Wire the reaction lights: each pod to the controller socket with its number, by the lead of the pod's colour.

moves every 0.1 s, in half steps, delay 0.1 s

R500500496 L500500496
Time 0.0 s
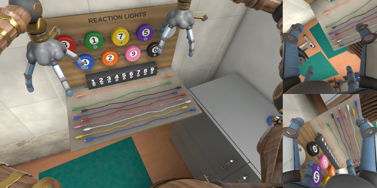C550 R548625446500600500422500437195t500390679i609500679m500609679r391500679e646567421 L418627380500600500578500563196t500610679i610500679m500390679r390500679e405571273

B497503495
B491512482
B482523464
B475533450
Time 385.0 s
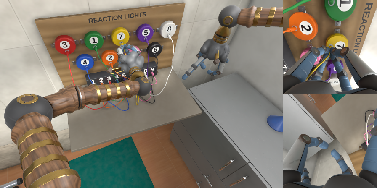C550 R588645417500600500450500587019t500481662i646500657m499519662r356500659e667549356 L482633442466500594433429476002t500510679i512500680m500490680r491500680e426599312

L489496513
L489498516
L486500515
L486500515
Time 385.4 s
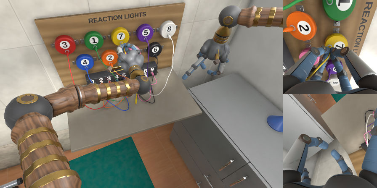C550 R588645417500600500450500587019t500481662i646500657m499519662r356500659e667549356 L482633443467500594433429477001t500510679i512500680m500490680r491500680e426599312

hold
hold
hold
hold
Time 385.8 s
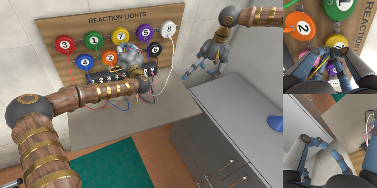C550 R588645417500600500450500587019t500481662i646500657m499519662r356500659e666549357 L481633444467500594433429477001t500511679i512500680m500490680r491500680e426599312

L489498509
hold
L491500508t500491495i486500492m500513492r513500492
L491500505t500499497i496500495m500503495r503500495
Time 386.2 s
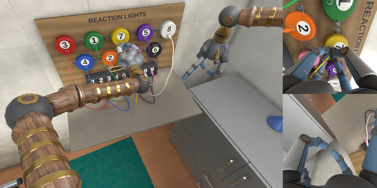C550 R588645417500600500450500587019t500481662i646500657m499519662r356500659e666549357 L481633444467500594433429477001t500511679i512500680m500490680r491500680e426599312

L495500503t500509499i507500498m500491498r491500498
L499500498t500513500i512500499m500487499r486500499
L502500492t500513501i513500501m500486501r485500501
Lt500506500i508500501m500491501r491500501
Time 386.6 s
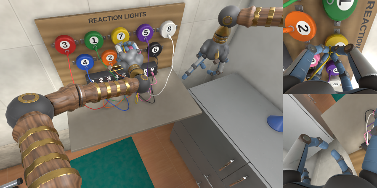C550 R588645418500600500451500587019t500481662i646500657m499519662r356500659e667549357 L481633444467500594433429476020t500521679i519500677m500482678r482500678e426599313

L500498488t500502500i504500501m500496501r496500501
L502498485t500506500i507500500m500493500r493500500
L505500474t500512500i512500500m500488500r488500500e514494512
L511502461t500511500i512500500m500488500r488500500
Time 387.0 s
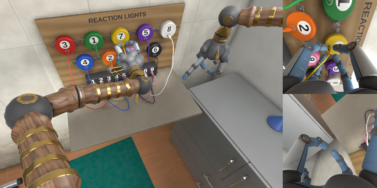C550 R588645417500600500450500587019t500481662i646500657m499519662r356500659e667549356 L482633442466500594433429476036t500528679i527500678m500473678r473500679e425599312

L517500446
L524502427
L528502414r499500500e504506502
L530500405500500500500e508506505
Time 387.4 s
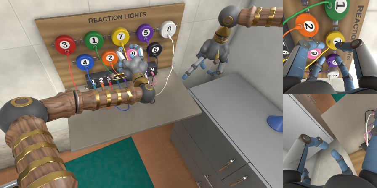C550 R588645417500600500450500587019t500481662i646500657m499519662r356500659e667549356 L487633428467500594433429477055t500537679i537500678m500463678r463500679e423600310

L529496404497500499500e508506505
L527494400491500496500e505502504
L523492398488498495500e503498505
L521488394485498495500
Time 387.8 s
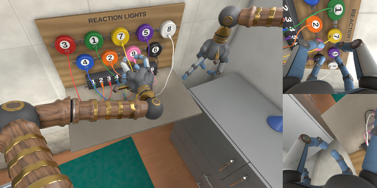C550 R588645417500600500450500587019t500481662i646500657m499519662r356500659e667549356 L493632407468505594432430481055t500537679i537500678m500463678r463500679e419600306

L521486394483498494500
L521486394483498494500
L518488405485500495500e519508517
L514490422488500495500e525504522
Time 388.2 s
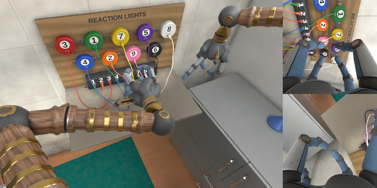C550 R588645417500600500450500587019t500481662i646500657m499519662r356500659e667549356 L498629384468519593429431489055t500537679i537500678m500463678r463500679e416601303

L509494445491498496500
L502498473
hold
hold
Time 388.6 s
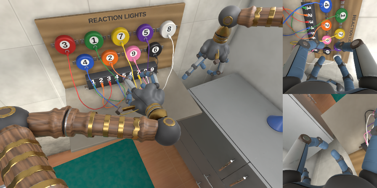C550 R588645417500600500450500587019t500481662i646500657m499519662r356500659e667549356 L500628375468524592427432493055t500537679i537500678m500463679r463500679e416601303

hold
hold
hold
hold
